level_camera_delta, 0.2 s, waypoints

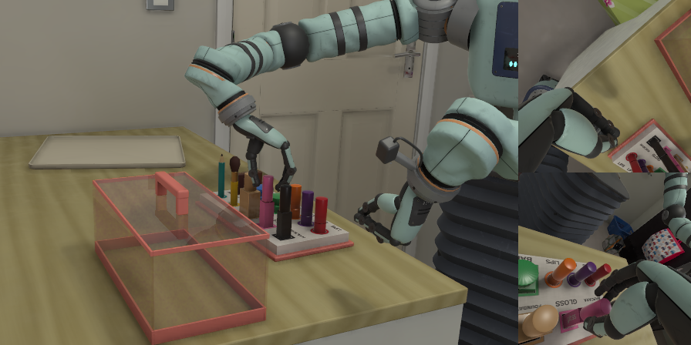R 26 293 991, 0 100 0, 95 0 -31, 28, tips 12 19 105, 21 59 106, 5 59 105. L 150 279 787, -53 25 81, -16 -97 19, 0, tips 10 -33 104, 18 -38 104, 3 -42 105. Base. Camera 1195, 1 27 96, 100 -4 0

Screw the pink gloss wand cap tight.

R500500500500500500501t500500500i500500500m500500500 L500500500t501497499i500498500m500501499 B500500500
